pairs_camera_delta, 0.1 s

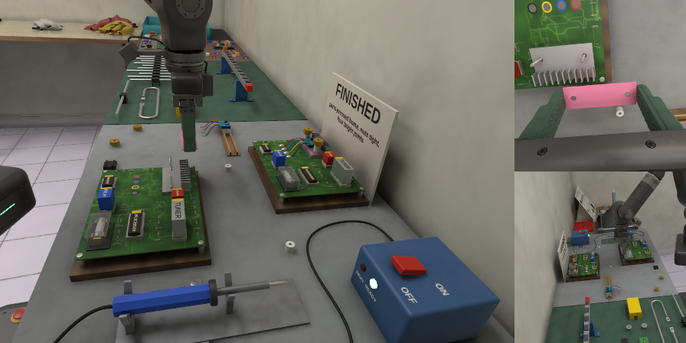R -128 -69 609, -7 86 51, -23 -51 83, 79. Base. Camera 361, 7 -86 -51

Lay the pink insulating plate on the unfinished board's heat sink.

position x=-19 y=+22 z=-37 rotation rx=-0.3 ry=-0.1 rz=+0.1 grip=-10 | base forward=+0 left=+0 turn_left=+0.0
